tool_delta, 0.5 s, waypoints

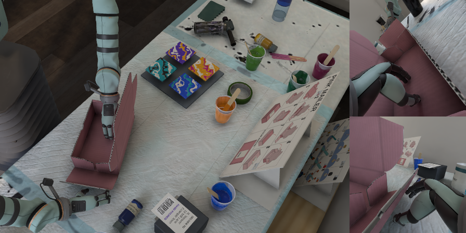R -193 1058 436, 20 71 67, 98 -12 -17, 53, tips 13 6 105, 18 72 105, 4 72 105. L -180 1074 677, 0 100 0, -7 0 100, 41, tips 13 -13 105, 17 -66 105, 3 -66 105. Base. Camera 1089, 4 82 57, 100 -5 0

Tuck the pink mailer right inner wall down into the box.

R550502506487499486501t500499500i500500500m500500500 L500501508500500500501t500499500i501499500m500499501 B500500500
